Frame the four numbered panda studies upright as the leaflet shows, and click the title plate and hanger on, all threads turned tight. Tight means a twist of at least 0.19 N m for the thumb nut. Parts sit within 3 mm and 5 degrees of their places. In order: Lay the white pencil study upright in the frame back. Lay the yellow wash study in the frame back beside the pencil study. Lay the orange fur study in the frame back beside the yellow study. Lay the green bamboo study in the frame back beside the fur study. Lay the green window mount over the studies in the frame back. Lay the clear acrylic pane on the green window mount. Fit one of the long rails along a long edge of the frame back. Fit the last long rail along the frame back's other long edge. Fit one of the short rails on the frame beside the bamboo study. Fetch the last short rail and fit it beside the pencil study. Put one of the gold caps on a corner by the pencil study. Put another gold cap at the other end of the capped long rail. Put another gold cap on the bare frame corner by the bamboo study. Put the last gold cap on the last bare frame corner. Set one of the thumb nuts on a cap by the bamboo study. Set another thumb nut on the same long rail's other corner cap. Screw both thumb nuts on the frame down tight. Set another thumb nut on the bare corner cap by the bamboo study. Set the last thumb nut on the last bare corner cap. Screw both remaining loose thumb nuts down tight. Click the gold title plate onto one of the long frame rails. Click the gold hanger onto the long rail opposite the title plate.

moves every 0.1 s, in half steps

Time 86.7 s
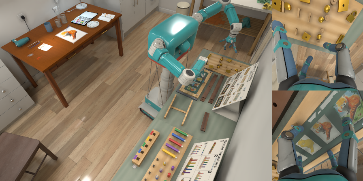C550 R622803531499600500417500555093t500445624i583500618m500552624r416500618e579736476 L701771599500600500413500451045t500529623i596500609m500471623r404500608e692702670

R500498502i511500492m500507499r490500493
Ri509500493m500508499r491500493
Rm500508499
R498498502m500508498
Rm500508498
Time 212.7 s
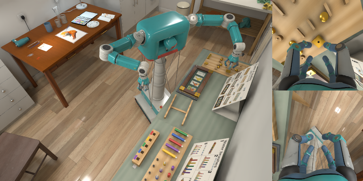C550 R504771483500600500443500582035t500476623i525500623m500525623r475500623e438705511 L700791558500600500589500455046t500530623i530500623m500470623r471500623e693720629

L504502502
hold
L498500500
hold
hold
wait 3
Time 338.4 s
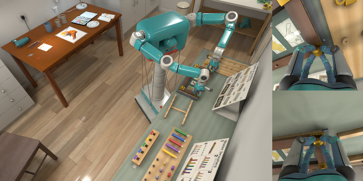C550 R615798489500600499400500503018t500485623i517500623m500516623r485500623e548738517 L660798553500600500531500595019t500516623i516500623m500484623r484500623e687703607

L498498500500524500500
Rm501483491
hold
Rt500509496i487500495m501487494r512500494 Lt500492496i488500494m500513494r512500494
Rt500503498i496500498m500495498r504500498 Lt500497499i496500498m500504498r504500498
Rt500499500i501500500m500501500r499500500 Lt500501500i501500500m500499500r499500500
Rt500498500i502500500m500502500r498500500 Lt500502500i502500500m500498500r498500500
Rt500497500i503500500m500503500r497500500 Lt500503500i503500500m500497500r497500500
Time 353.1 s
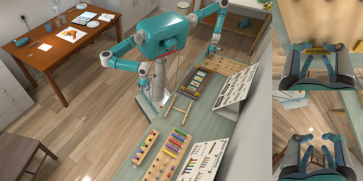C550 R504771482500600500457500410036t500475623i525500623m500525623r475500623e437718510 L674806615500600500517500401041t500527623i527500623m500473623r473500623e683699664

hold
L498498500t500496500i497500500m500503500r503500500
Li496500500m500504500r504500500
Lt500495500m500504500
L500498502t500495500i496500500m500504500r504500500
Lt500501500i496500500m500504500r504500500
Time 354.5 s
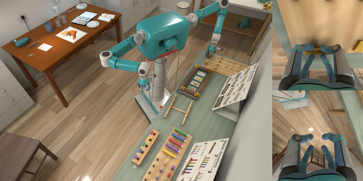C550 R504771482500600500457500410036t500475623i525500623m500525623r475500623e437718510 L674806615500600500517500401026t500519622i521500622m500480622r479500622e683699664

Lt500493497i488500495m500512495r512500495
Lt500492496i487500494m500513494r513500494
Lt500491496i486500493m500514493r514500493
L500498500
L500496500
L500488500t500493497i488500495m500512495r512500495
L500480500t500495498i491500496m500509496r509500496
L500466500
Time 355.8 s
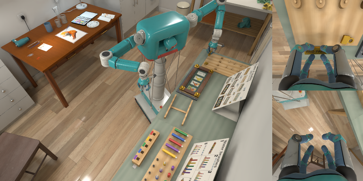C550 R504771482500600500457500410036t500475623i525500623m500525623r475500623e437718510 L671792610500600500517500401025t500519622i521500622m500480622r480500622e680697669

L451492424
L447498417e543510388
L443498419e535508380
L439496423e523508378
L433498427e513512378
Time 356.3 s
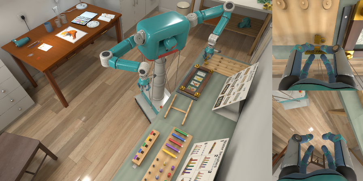C550 R504771482500600500457500410036t500475623i525500623m500525623r475500623e437718510 L655792588500600500517500401026t500519622i521500622m500480622r480500622e690699639

L429498431500498500500e503514378
L425498435e493516380
L425498435e481514382
L425498435e471514386
L425496435e465514394
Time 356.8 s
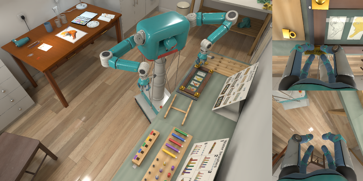C550 R504771482500600500457500410036t500475623i525500623m500525623r475500623e437719510 L635792569500600500518500402026t500519622i521500622m500480622r480500622e687703606

L425496433e455514398
L425498433e451514406
L423498435e441514409
L425498435
L431502439
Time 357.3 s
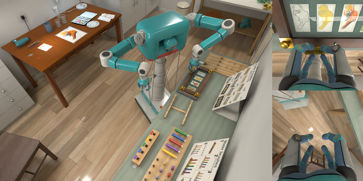C550 R504771482500600500457500410036t500475623i525500623m500525623r475500623e437718510 L613792551500600500518500402026t500519622i521500622m500480622r480500622e672707580

L440506449498500500500
L462508468
L480508484
L492504496
L498500500
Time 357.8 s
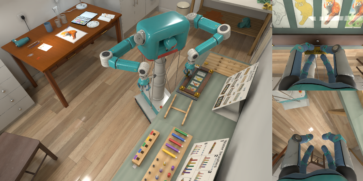C550 R504771482500600500457500410036t500475623i525500623m500525623r475500623e437718510 L604794543500600500518500402026t500519622i521500622m500480622r480500622e664711571

hold
hold
hold
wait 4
L506498498
L512498492
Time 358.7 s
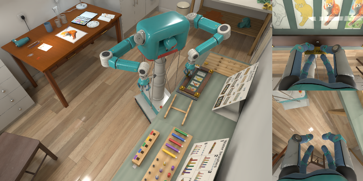C550 R504771482500600500457500410036t500475623i525500623m500525623r475500623e437718510 L605794542500600500518500402026t500519622i521500622m500480622r480500622e664711572

L520500488500500502500
L522502488500502504500
L516502492
L508502494
L502502498
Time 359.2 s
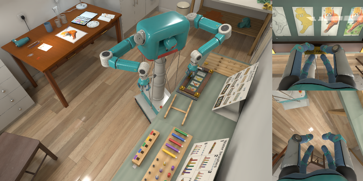C550 R504771482500600500457500410036t500475623i525500623m500525623r475500623e437718510 L609796540498600500517500402026t500519622i521500622m500480622r480500622e667712574

L500504502
L498504502
L498504502
L500506502
L500508502
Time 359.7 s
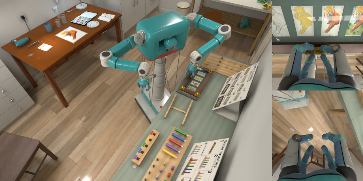C550 R504771482500600500457500410036t500475623i525500623m500525623r475500623e437718510 L609797540498600500517500401026t500519622i521500622m500480622r480500622e667713574

L500508500
L500512500t500493497i489500495m500511495r511500495
L500516500t500492497i488500495m500512495r512500495
L500520500t500491496i486500494m500514493r514500494
L502520500
L502522500
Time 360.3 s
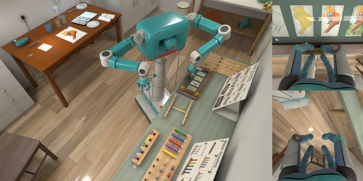C550 R504771482500600500457500410036t500475623i525500623m500525623r475500623e437718510 L609798540498600499517499401026t500519622i521500622m500480622r480500622e667714573

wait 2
L502518500
L502514500
R502498498 L502508500
L502502500
L502498500
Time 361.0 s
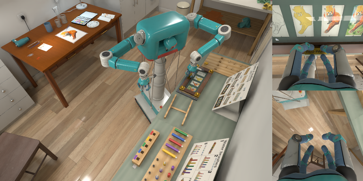C550 R504771482500600500457500410036t500475623i525500623m500525623r475500623e437719510 L609798540498600499517499401026t500519622i521500622m500480622r480500622e667714574

L502494500
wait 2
Lt500493497i488500495m500512495r512500495
Lt500499499i495500498m500505498r505500498
Lt500505501i503500500m500497500r497500500
Lt500508502i506500501m500494501r494500501
Lt500509502i506500501m500493501r493500501
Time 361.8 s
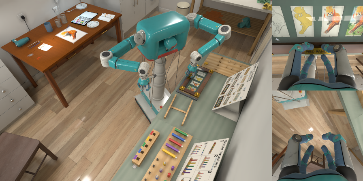C550 R504771482500600500457500410036t500475623i525500623m500525623r475500623e437718510 L609798540498600500517500401035t500524623i524500623m500476623r476500623e667713574

Lt500504501
Lt500501500m500498500r498500500
hold
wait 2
L498488502t500501500i501500500m500498500r498500500e500488500
L500476502e502480504
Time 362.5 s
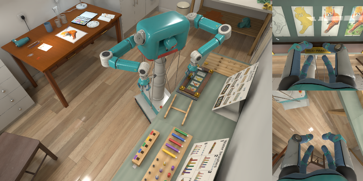C550 R504771482500600500457500410036t500475623i525500623m500525623r475500623e437718510 L609796540498600500517500401041t500527623i527500623m500473623r473500623e667712573

L508464508t500501500i501500500e510476512
L518462520m500500501r500500501e522472524
L538470538500502500500m500501500r501500500
L555488561500506500500m500501500r501500500
L567496571500506500500
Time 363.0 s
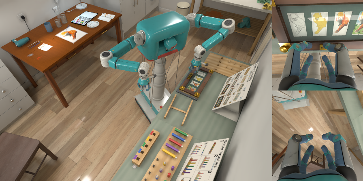C550 R504771482500600500457500410036t500475623i525500623m500525623r475500623e437719510 L619790550498600499514499401042t500528623i528500623m500472623r472500623e675706583

L571502573500506500500
L573502573500508500500
L573502575500508498500e543484594
L573502577502506498500
L571502573502506498500
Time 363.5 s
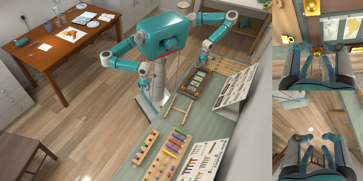C550 R504771482500600500457500410036t500475623i525500623m500525623r475500623e437718510 L640791569499600500508500400042t500528623i528500623m500472623r472500623e688703609

L571502573500506498500
L571500573500506500500
L569502571500506500500
L559502563500506498500
L542502542
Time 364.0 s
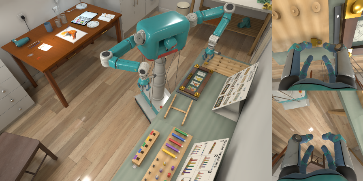C550 R504771482500600500457500410036t500475623i525500623m500525623r475500623e437718510 L658792588500600499503499400042t500528623i528500623m500472623r472500623e691700639

L524502522
L510502508
hold
L500500500
hold
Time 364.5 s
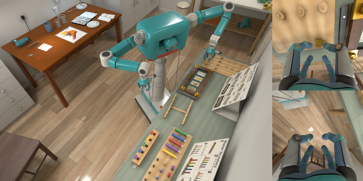C550 R504771482500600500457500410036t500475623i525500623m500525623r475500623e437718510 L660793589500600500503500400042t500528623i528500623m500472623r472500623e690700643

hold
hold
L498508500500502500500
L496522500
L498536500e504514470
L498544500
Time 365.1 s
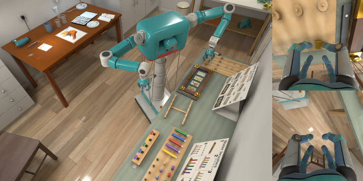C550 R504771482500600500457500410036t500475623i525500623m500525623r475500623e437718510 L660797589500600500502500400042t500528623i528500623m500472623r472500623e691702640

L498538500
L498528502
L500516502
L500508500
L500502500
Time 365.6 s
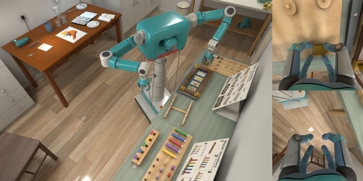C550 R504771482500600500457500410036t500475623i525500623m500525623r475500623e437719510 L660805589500600500502500400042t500528623i528500623m500472623r472500623e692706636

hold
hold
Lt500495500i496500500m500505500r505500500
Lt500494500i495500500
Lt500494500i495500500m500505500r505500500
Lt500494500i495500500m500506500r506500500
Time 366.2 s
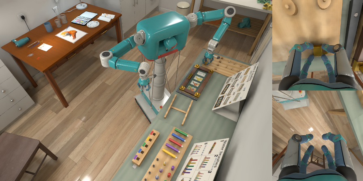C550 R504771482500600500457500410036t500475623i525500623m500525623r475500623e437719510 L660806589500600500502500400033t500523624i524500623m500476623r476500623e692706636

Lt500498500i495500500m500506500r506500500
Lt500497498i496500498m500505498r505500498
Lt500494497i491500496m500509496r509500496
Lr508500496
Lt500494498i492500497m500508496r508500496
Lt500495498i491500497m500509496r509500496
Lt500494497i490500496m500511495r511500495
Lt500493497i489500495m500512495r512500495
Lt500492497i487500495m500513494r513500494
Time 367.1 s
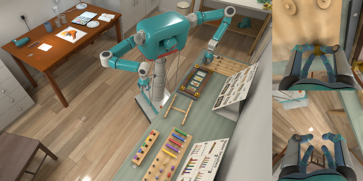C550 R504771482500600500457500410036t500475623i525500623m500525623r475500623e437719510 L660805589500600500502500400025t500518622i521500622m500480623r480500623e692706636

Lt500491496i486500494m500514493r514500493
L500498502i485500493m500516493r516500493
L500496502
L500488500
L500478500
L500466500
L498454498
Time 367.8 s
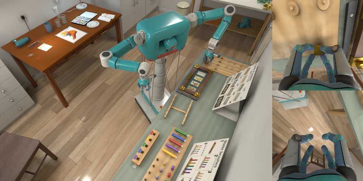C550 R504771482500600500457500410036t500475623i525500623m500525623r475500623e437719510 L660801589500600500502500400024t500518622i521500622m500480623r480500623e691704638

L496450492500496500500
L492454480500486500500t500492497i487500495m500514494r513500494
L484468454502468500500t500494498i490500496m500511495r511500495
L475482430502452500500t500494497e503498416
L469492412500442500500
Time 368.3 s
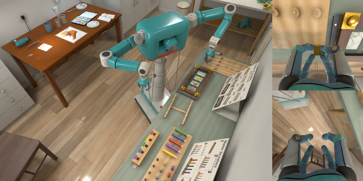C550 R504771482500600500457500410036t500475623i525500623m500525623r475500623e437718510 L656791579500600500524500403024t500518622i521500623m500480623r480500623e691701631

L467498406500438500500
L467500406500436500500i489500495m500512494
L467498406500436498500t500492496i487500494m500514493r513500493
L465498404500434498500t500494497i489500495m500511495r511500495e473510406
L465498404500434500500e465510408
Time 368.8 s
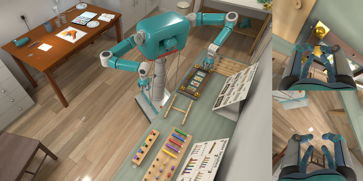C550 R504771482500600500457500410036t500475623i525500623m500525623r475500623e437719510 L647791552500600500575500434024t500518622i521500623m500480623r480500623e686704603

L467498404500434498500
L467496404498436498500
L465498404498436498500
L467498406500436500500
L469500412500440500500
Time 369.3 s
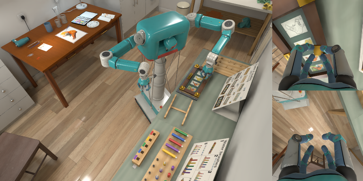C550 R504771482500600500457500410036t500475623i525500623m500525623r475500623e437718510 L637791526500600501600500490024t500518622i521500623m500480623r480500623e674709581

L473504426498448498500
L480508452498466498500
L490510478498484500500
L498506492498494500500
hold
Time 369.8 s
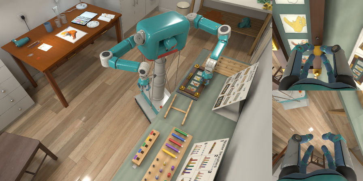C550 R504771482500600500457500410036t500475623i525500623m500525623r475500623e437718510 L633794514500600501598500518024t500518622i521500623m500480623r480500623e666713573

hold
hold
hold
hold
hold
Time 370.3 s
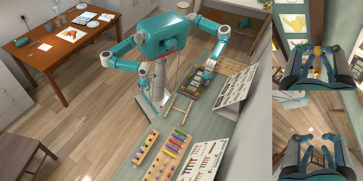C550 R504771482500600500457500410036t500475623i525500623m500525623r475500623e437718510 L633794514500600500598500518024t500518622i521500623m500480623r480500623e666713573

hold
hold
hold
L502498508
L508498516500502502500
